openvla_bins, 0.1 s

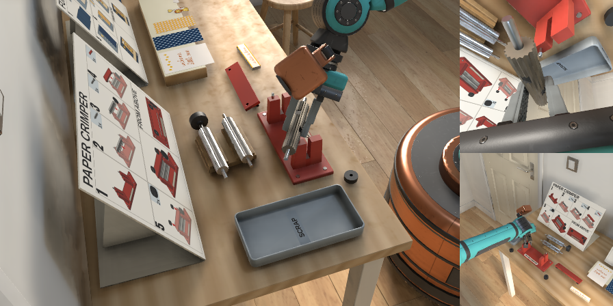R 125 -49 910, -31 91 27, 94 34 -7, 25. Camera 765, -7 -69 -72

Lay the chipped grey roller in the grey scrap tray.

127 138 122 128 148 139 33
